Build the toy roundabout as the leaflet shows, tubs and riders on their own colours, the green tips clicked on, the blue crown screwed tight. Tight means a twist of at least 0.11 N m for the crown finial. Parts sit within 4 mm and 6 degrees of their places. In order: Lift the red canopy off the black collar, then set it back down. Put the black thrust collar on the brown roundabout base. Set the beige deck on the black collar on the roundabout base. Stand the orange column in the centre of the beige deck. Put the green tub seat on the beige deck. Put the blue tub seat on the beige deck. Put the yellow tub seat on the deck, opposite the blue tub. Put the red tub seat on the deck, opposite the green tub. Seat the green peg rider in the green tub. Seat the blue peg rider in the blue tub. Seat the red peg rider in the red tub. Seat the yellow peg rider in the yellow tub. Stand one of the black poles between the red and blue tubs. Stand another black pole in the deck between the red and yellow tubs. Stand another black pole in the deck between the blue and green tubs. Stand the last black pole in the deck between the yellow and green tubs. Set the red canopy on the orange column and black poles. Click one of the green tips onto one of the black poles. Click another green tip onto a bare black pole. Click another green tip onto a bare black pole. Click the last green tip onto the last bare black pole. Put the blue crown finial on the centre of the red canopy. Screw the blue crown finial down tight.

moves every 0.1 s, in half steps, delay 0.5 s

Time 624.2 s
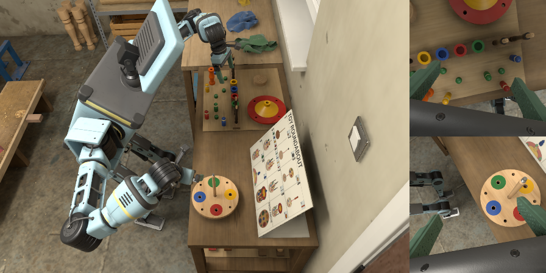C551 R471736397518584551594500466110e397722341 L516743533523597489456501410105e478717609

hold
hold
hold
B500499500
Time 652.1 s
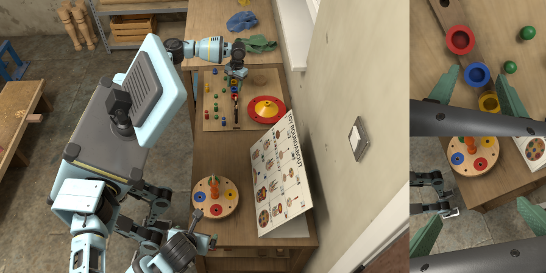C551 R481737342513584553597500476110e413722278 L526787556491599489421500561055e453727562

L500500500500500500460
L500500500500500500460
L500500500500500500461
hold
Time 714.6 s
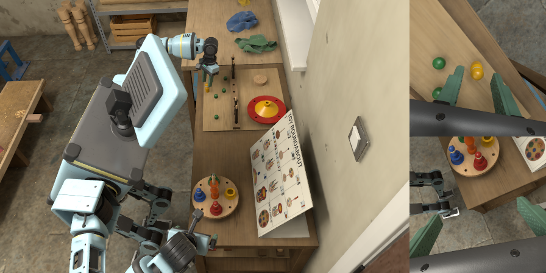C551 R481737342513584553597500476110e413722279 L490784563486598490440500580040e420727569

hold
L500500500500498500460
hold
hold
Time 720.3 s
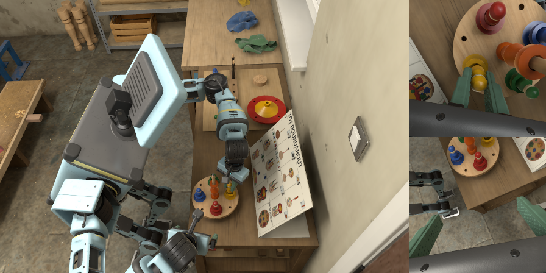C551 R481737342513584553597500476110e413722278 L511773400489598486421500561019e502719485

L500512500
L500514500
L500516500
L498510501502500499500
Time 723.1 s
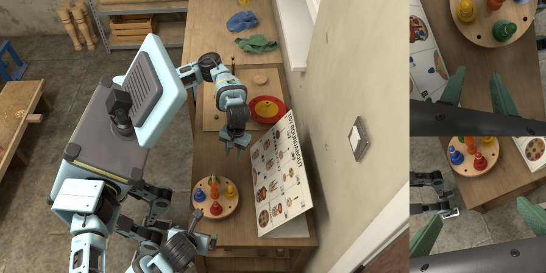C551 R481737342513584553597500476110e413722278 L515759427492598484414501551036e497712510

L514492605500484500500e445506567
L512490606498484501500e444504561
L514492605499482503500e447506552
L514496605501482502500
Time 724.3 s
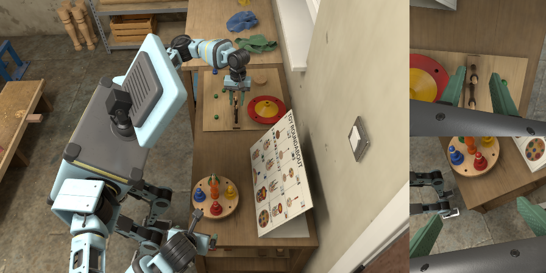C551 R481737342513584553597500476110e413722278 L524755498497598479401500515036e466718554

L500516500500498500500
L500534500
L500542500
L500544500
L500536500
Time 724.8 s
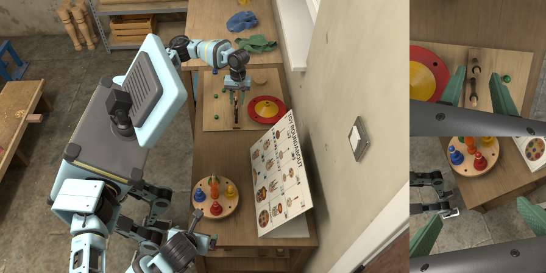C551 R481737342513584553597500476110e413722278 L525759501497598479401500514036e463720556

L500524500
hold
hold
L500500500500500500464
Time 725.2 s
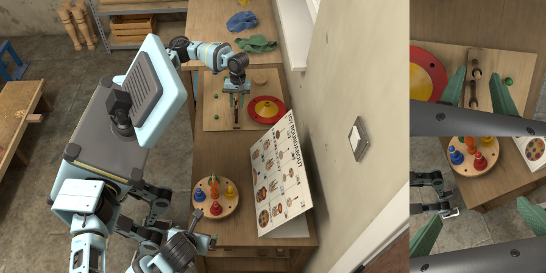C551 R481737342513584553597500476110e413722279 L525765501497598479401500513036e463722556

Le500494500
hold
hold
hold
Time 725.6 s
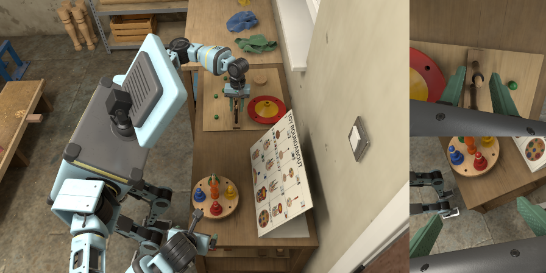C551 R481737342513584553597500476110e413722279 L525771501497598479401500514036e462723556

hold
hold
hold
hold
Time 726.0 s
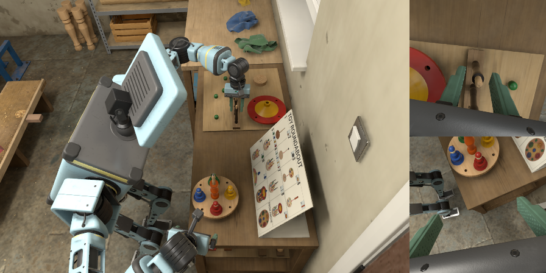C551 R481737342513584553597500476110e413721278 L525771501497598479401500514036e462722556

hold
L500482500
L498462497
L487450480
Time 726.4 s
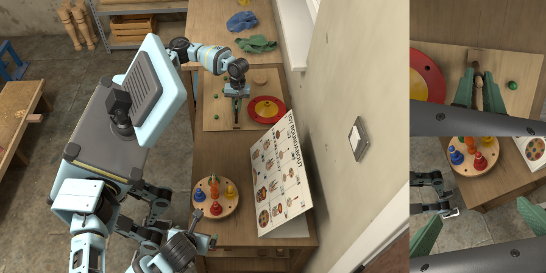C551 R481737342513584553597500476110e413721278 L525771501497598479401500514015e462723556

L470450460
L456456438
Re500502500 L446466425e513480490
L442472418e516480488
L440476415e523480481
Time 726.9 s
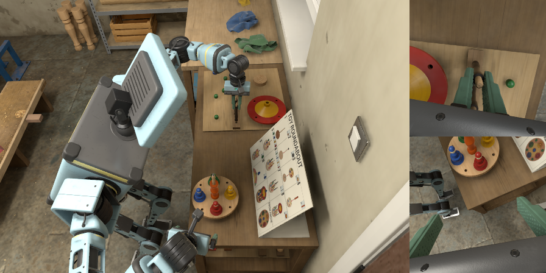C551 R481737342513584553597500476110e413721278 L524765501497598479401500513015e462722556

L440482415
L443482416
L445482412
L448482410
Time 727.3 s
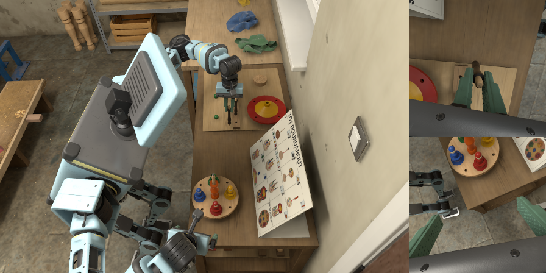C551 R481737342513584553597500476110e413721278 L514756486498598479401500513015e464718555

L453482407e552464439
L459482405e553460427
L467482402500500500500e553462419
L471482400e551466412
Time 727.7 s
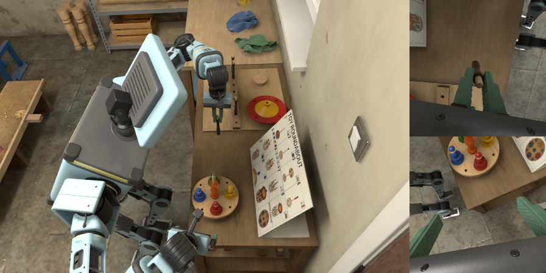C551 R481736342513584553597500476110e413722279 L501752467498598479401500513015e471714550

L477480399e544466404
L481480398e537468401
L487482397e529468399
L492484397
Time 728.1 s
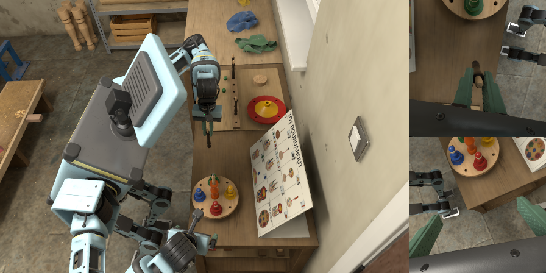C551 R481737342513584552597500476110e413722279 L491748446497598480401500514015e482707536

L494488395
L494494395
L495512397e506494400
L494530404e503504406
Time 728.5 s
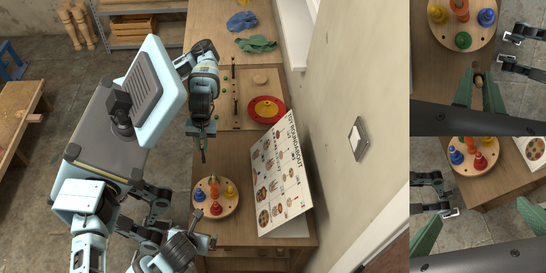C551 R481736342513584552597500476110e413722279 L485744424497598480401500514015e492699515

L497556424e504518427
L498574447
L500568474
L502550492
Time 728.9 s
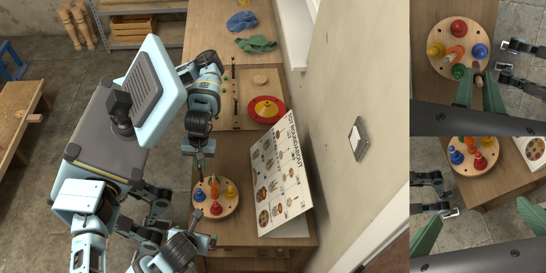C551 R481737342513584552597500476110e413722279 L484742401497598480401500514015e496695491

L500528500
hold
hold
hold
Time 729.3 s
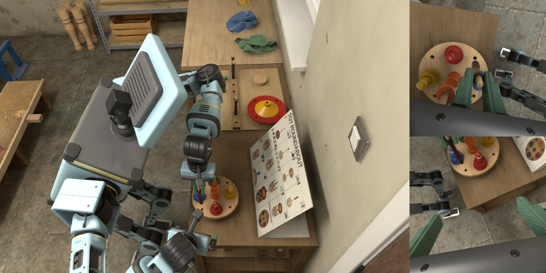C551 R481737342513584552597500476110e413722278 L482755386497598480401500514015e497698474

L500506500
L500514500498500501500
L500516500
L502514499
L500516500
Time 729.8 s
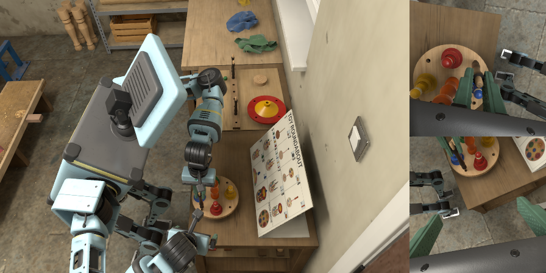C551 R481737342513584553597500476110e413722279 L482760385497598479401500514015e498702473

L500518500
hold
hold
L500500500
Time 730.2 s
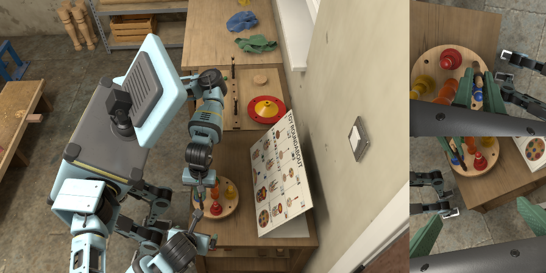C551 R481737342513584553597500476110e413722278 L483762385497598479401500514015e498704473

hold
L500500500500500500521
hold
hold
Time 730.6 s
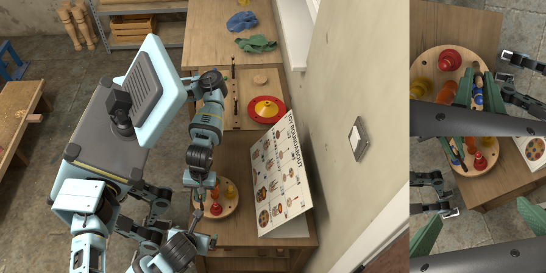C551 R481737342513584553597500476110e413722278 L483765385497598478401500514015e499705473

hold
L500498500
L500482500
L500462500e494478501
L500450500e491470501
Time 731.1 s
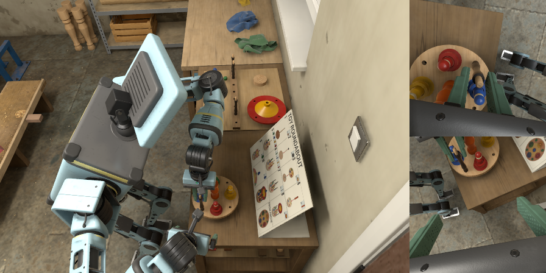C551 R481737342513584553597500476110e413722278 L483765385497598479401500514032e499705473

L500448504e492470505
L497450525
L491456550
L486470580500498500500
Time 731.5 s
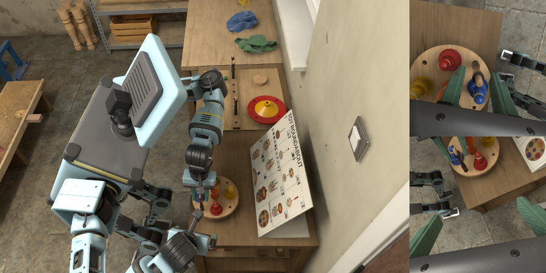C551 R481737342513584553597500476110e413722278 L483763385497598478401500514036e499705473

L483486598500494500500
L489496606502494499500e491496602
L494500607503494501500e485500604
L504504608501494502500e478510608
